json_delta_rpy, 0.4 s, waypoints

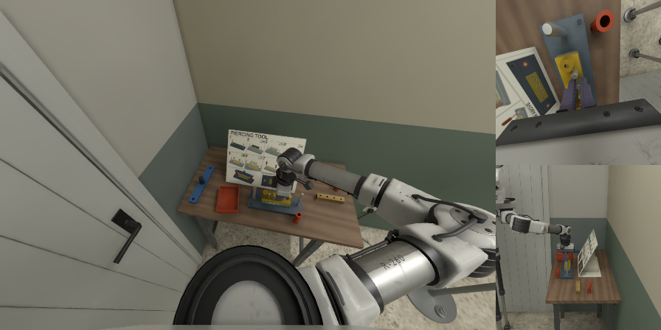R 615 -134 90, 0 0 -100, -98 19 0, 8. Base. Head 0 49. Camera 248 0 707, 66 0 -75, 0 -100 0

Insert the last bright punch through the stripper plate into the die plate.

{"arm": {"rotation": {"roll": 0.0, "pitch": -0.1, "yaw": -0.2}, "grip": 0.37}, "base": {"forward": -0.1, "left": 0.1, "turn_left": 0.0}}
